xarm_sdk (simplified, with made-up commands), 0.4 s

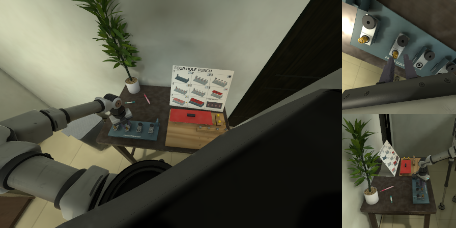R 700 35 80, 1 0 -100, 13 -99 0, 22. Camera 235 -35 704, 53 -28 -80, -47 -88 0
arm.set_servo_cartesian([700.5, 35.0, 80.4, 180.0, -0.3, 7.4])
arm.set_gripper_position(173)

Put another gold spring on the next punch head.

arm.set_servo_cartesian([660.7, -56.4, 100.6, 179.9, 0.2, 9.8])
